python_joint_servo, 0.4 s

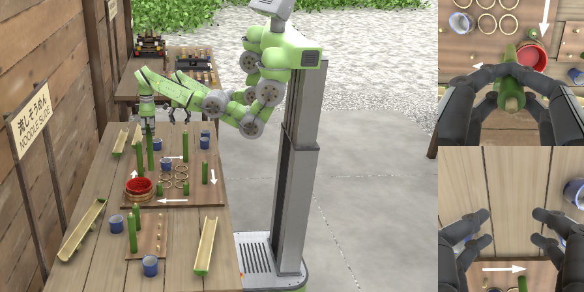R joints 35 -8 64 51 129 136 -86, 440 -451 131, 0 0 -100, -100 0 0, 51, tips 19 -33 147, 18 34 146, -18 34 146, -18 -34 147. L joints -18 22 80 10 59 -147 -13, 573 41 301, 0 0 -100, 0 100 0, 0, tips 20 2 145, 18 -7 145, -18 -5 144, -18 5 145. Torso joints 713. Base. Camera 422 1646 1086, -9 -88 -47, -100 8 3
right.servo_j([0.615, -0.143, 1.118, 0.894, 2.248, 2.377, -1.503])
right.gripper.move(0.051)
right.move_thumb(0.019, -0.033, 0.147)
right.move_index(0.018, 0.034, 0.146)
right.move_middle(-0.018, 0.034, 0.146)
right.move_ring(-0.018, -0.034, 0.147)
left.servo_j([-0.309, 0.375, 1.404, 0.175, 1.027, -2.559, -0.233])
left.gripper.move(0.000)
left.move_thumb(0.020, 0.002, 0.145)
left.move_index(0.018, -0.007, 0.145)
left.move_middle(-0.018, -0.005, 0.144)
left.move_ring(-0.018, 0.005, 0.145)
torso.move(0.713)
base.move(0.000, 0.000, 0.000)

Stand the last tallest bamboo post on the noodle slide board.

right.servo_j([0.615, -0.154, 1.148, 0.866, 2.261, 2.360, -1.491])
left.servo_j([-0.456, 0.725, 0.943, 0.221, 0.927, -2.421, -0.190])
left.move_thumb(0.019, -0.023, 0.127)
left.move_index(0.018, 0.029, 0.118)
left.move_middle(-0.018, 0.032, 0.117)
left.move_ring(-0.018, -0.033, 0.116)
